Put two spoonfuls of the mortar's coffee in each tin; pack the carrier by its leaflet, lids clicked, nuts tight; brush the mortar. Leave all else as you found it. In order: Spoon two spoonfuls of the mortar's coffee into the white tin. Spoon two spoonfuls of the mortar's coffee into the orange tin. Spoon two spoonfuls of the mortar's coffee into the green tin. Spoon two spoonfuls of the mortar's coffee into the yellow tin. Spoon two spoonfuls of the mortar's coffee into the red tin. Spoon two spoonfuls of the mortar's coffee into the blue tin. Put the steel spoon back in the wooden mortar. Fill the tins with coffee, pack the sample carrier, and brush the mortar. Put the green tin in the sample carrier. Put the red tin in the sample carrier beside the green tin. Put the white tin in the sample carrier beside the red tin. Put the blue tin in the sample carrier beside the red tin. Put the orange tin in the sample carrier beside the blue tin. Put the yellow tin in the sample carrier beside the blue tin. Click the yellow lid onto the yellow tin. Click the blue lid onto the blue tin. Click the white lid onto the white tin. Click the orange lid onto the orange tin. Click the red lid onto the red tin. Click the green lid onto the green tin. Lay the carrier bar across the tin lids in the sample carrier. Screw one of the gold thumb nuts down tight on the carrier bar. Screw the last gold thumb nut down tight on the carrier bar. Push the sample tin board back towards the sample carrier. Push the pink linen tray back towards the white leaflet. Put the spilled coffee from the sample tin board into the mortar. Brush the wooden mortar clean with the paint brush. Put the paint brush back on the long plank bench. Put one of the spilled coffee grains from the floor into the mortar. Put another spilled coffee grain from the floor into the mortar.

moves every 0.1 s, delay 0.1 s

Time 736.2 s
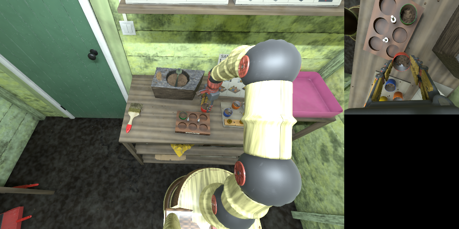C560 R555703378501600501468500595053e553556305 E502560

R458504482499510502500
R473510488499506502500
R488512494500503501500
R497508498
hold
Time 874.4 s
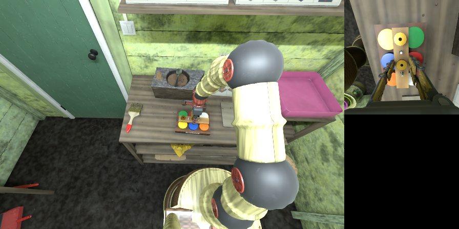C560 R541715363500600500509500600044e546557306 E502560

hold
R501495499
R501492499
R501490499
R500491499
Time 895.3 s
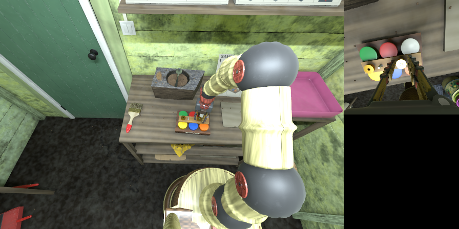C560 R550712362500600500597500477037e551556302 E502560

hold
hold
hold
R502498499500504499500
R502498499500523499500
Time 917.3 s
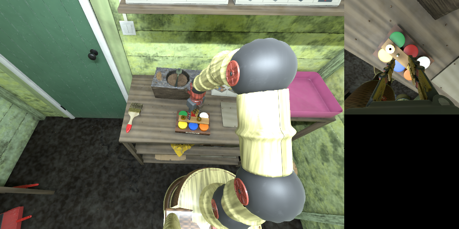C560 R532702363501600500570499572041e542551298 E502560

R478496500500481501500
R489497499500490501500
R497498499500496501500
hold
hold
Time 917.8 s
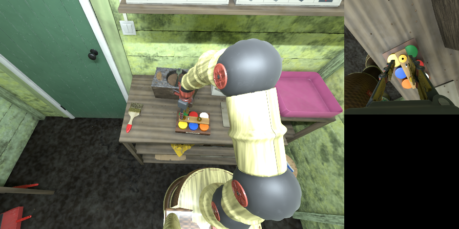C560 R524701364501600500549499587041e539551297 E502560

hold
R501505501
R502511502
R502516502
R502517501500500501500
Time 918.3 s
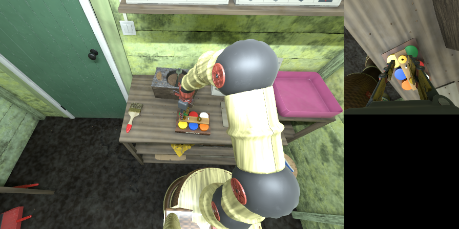C560 R524705365500600500549500587041e539554301 E502560

R501515499
R501511499
R501505499
hold
R501498499
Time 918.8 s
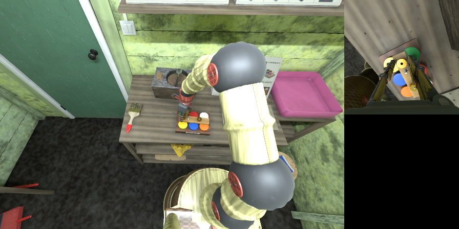C560 R524711365500600500549500587041e538557304 E502560

hold
R501498499500500500474
hold
hold
hold
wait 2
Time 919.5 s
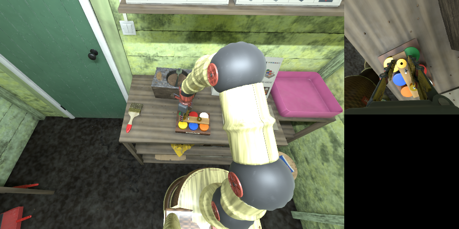C560 R524711365500600500549500587034e538557304 E502560

hold
hold
hold
hold
R501497499
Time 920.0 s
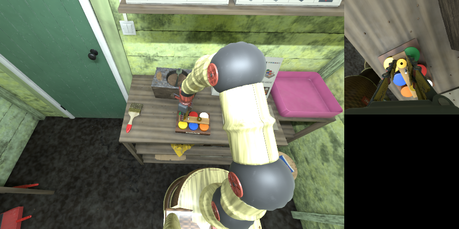C560 R524711365500600500549500587030e538557304 E502560

R501491499
R501483499500498500500
R501480499500491500500
R502483499500483500500
R502490500500474500500
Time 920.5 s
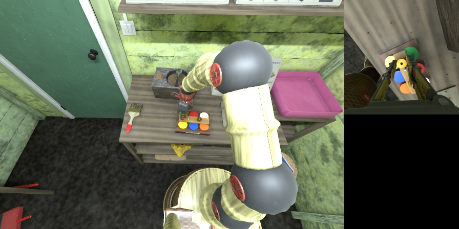C560 R524705365500600500541500591030e539553300 E502560

R502496501500468500500
R503499501500465500500
R503498500500465500500
R503498499500465500500
R503498500500465500500
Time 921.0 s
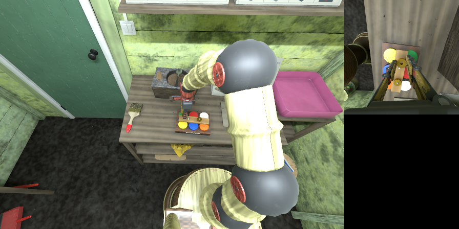C560 R525704365500600500486500599030e539553300 E502560

R502498500500465500500
R502498500500465500500
R502498500501465501500
R503499500500465501500
R503498500500465500500
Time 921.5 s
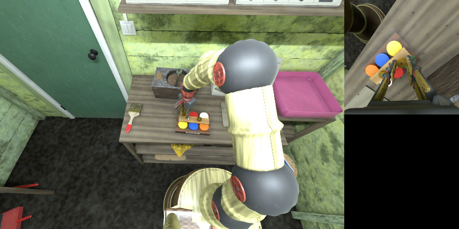C560 R526704366500600500423500564030e540553301 E502560

R503498500501465500500
R502498500501465500500
R503498500500465500500
R503498501500465500500
R503498500500465500500
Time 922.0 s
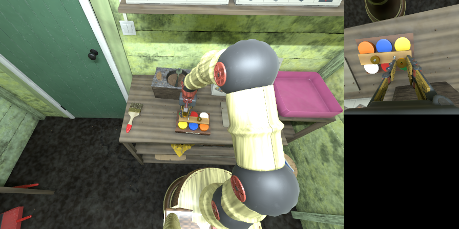C560 R527704367500600500400500503030e540553301 E502560

R503498500500465500500
R502498500501465500500
R502498500501466500500
R503498500500468500500
R502498500500475500500
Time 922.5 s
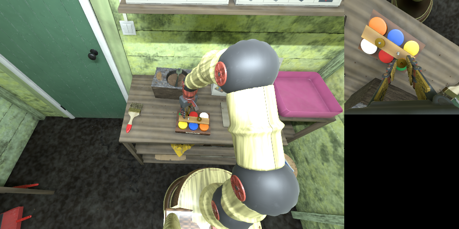C560 R528704367500600500416500446030e541554301 E502560

R502499500500484500500
R501498499500492500500
R501498499
hold
hold
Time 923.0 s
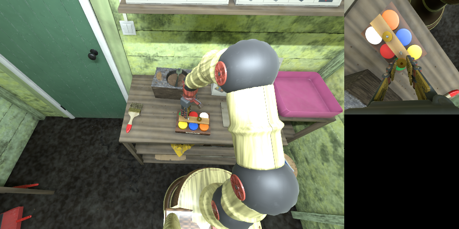C560 R528704367500600499434500425030e541554301 E502560

R505499495
R510500491
R512502490
R511503491
R507504494
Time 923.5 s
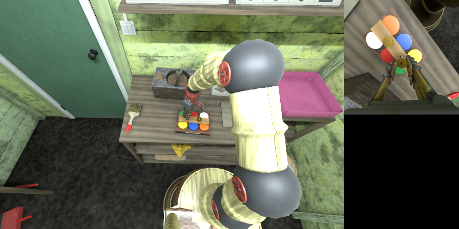C560 R532705364500600500433500425030e543553300 E502560

R503505497
R501506499
R500504499
R501501499
R501499499
